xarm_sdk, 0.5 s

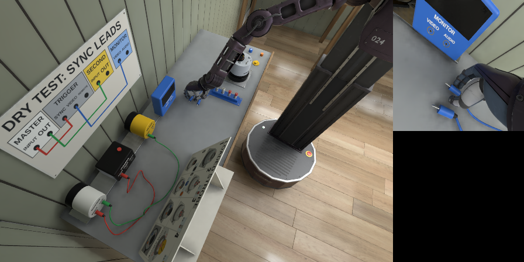R 393 -555 792, 4 0 -100, 11 -99 0, 24, tips 13 21 104, 20 58 105, 5 57 105, -9 33 55, -18 32 50. Base. Camera 946 -173 1644, -42 -25 -87, -59 81 5
arm.set_servo_cartesian([392.7, -555.4, 792.1, 180.0, -2.2, 6.6])
arm.set_gripper_position(255)
arm.move_thumb(12.7, 20.7, 104.3)
arm.move_index(19.8, 57.7, 104.8)
arm.move_middle(5.2, 57.2, 104.9)
arm.move_ring(-8.7, 33.5, 55.3)
arm.move_little(-18.0, 32.3, 50.1)
base.move(0.0, 0.0, 0.0)

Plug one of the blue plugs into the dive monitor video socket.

arm.set_servo_cartesian([392.3, -555.9, 791.3, 180.0, -2.1, 6.6])
arm.set_gripper_position(0)
arm.move_thumb(14.9, 42.1, 97.4)
arm.move_index(18.6, 48.5, 102.7)
arm.move_middle(5.2, 47.3, 101.4)
arm.move_ring(-8.7, 33.5, 51.9)
arm.move_little(-17.0, 32.3, 48.1)
base.move(0.3, 0.0, 0.0)
